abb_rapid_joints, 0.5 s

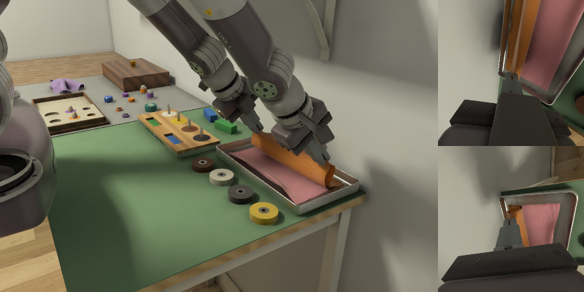R joints 6 19 53 70 53 4 -147, 602 -232 81, 60 0 -80, -80 1 -60, 2. L joints -28 33 39 65 -58 19 -11, 598 -26 73, 59 0 -81, -81 1 -59, 2. Torso joints 638. Base. Camera 116 -667 398, 46 78 -43, 86 -51 -1
T_ROB_R: MoveAbsJ [5.9,18.5,52.5,69.9,53.3,4.2,-147.3], vmax, fine, tool0;
T_ROB_R: g_MoveTo 2.1;
T_ROB_L: MoveAbsJ [-27.9,33.0,39.3,64.7,-58.1,19.0,-10.7], vmax, fine, tool0;
T_ROB_L: g_MoveTo 2.0;
Set_torso [637.8];
Set_base [0.0,0.0,0.0];

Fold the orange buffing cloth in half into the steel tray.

T_ROB_R: MoveAbsJ [6.3,25.5,41.5,84.0,47.4,3.9,-142.3], vmax, fine, tool0;
T_ROB_R: g_MoveTo 2.3;
T_ROB_L: MoveAbsJ [-28.9,37.1,32.8,74.6,-43.1,18.0,-22.5], vmax, fine, tool0;
T_ROB_L: g_MoveTo 1.5;
